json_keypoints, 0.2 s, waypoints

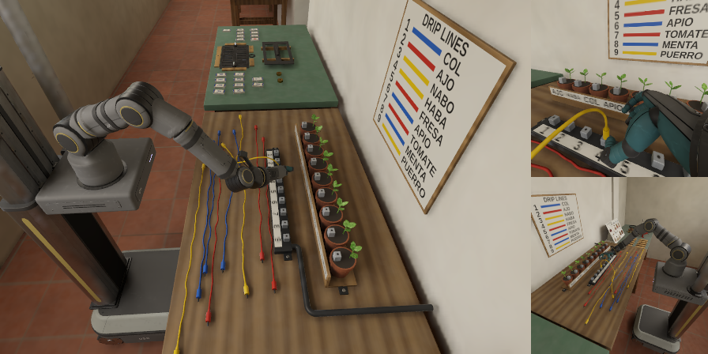R 622 18 910, 9 71 -70, 99 -1 12, 31, tips 13 9 92, 13 70 92, 5 37 62. Base. Camera 540 -722 1613, 4 71 -70, 100 -6 0
{"arm": {"points": [610.8, -66.2, 994.5, 596.3, 18.7, 907.0, 647.4, 18.3, 913.4], "thumb": [12.9, 9.4, 91.8], "index": [12.5, 70.1, 92.4], "middle": [5.2, 36.8, 61.9]}, "base": [0.0, 0.0, 0.000]}

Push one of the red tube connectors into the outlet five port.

{"arm": {"points": [601.2, -71.0, 1049.6, 584.0, -5.0, 947.4, 636.6, -4.3, 952.8], "thumb": [13.0, 8.6, 91.5], "index": [12.4, 70.8, 92.5], "middle": [5.2, 36.8, 62.0]}, "base": [0.1, 0.1, 0.000]}
